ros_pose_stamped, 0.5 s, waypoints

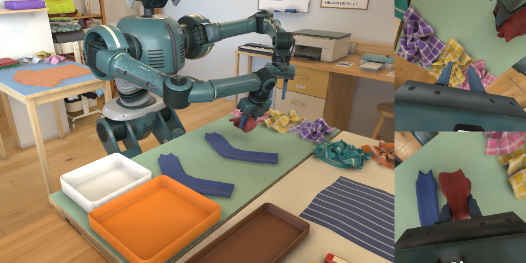R 393 134 63, -38 13 -91, 34 94 -1, 31. L 419 292 140, -1 0 -100, -91 -41 1, 36. Base. Camera 1040 -816 565, -62 66 -42, 73 69 -1
right_pose: {position: {x: 0.3931, y: 0.1338, z: 0.0634}, orientation: {x: -0.167, y: -0.964, z: -0.032, w: 0.205}}
right_gripper: {position: 0.0313}
left_pose: {position: {x: 0.4189, y: 0.2920, z: 0.1399}, orientation: {x: 0.840, y: -0.543, z: -0.003, w: 0.003}}
left_gripper: {position: 0.0363}
base: {forward: 0.0000, left: 0.0000, turn_left: 0.000}

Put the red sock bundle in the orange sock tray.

right_pose: {position: {x: 0.4307, y: -0.0413, z: 0.1226}, orientation: {x: -0.196, y: -0.978, z: -0.019, w: 0.064}}
right_gripper: {position: 0.0311}
left_pose: {position: {x: 0.4189, y: 0.2918, z: 0.1399}, orientation: {x: 0.840, y: -0.543, z: -0.003, w: 0.003}}
base: {forward: -0.0002, left: -0.0002, turn_left: 0.000}
